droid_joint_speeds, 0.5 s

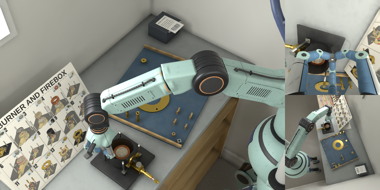R joints -45 56 55 -5 66 60, 469 465 88, 0 -2 -100, 97 -24 0, 13, tips 0 -15 132, 13 7 132, -12 7 132. Torso joints 308. Base. Camera -48 901 1229, 39 -49 -78, -79 -61 0

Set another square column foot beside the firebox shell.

[0.00, 0.04, 0.01, 0.00, -0.04, 0.00, 1.00, 0.000, 0.000, 0.000, 0.000, 0.000, 0.000, 0.000, 0.000, 0.000, 0.000, 0.000, 0.000, 0.000]
